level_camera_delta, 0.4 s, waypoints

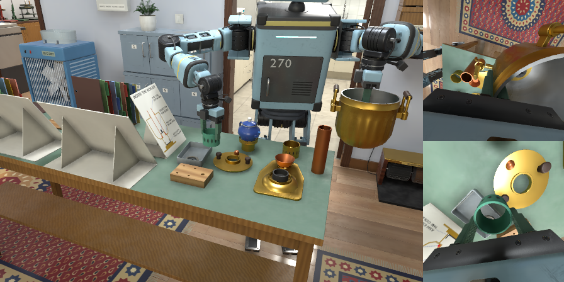R -2 542 1188, 1 100 0, 71 -1 -71, 70. L 491 343 969, -1 100 -1, -32 -1 -95, 5. Base. Camera 1458, 0 44 90, 100 0 0

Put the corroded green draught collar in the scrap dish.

R447517538500505501490 L500495500497500501495 B500500500
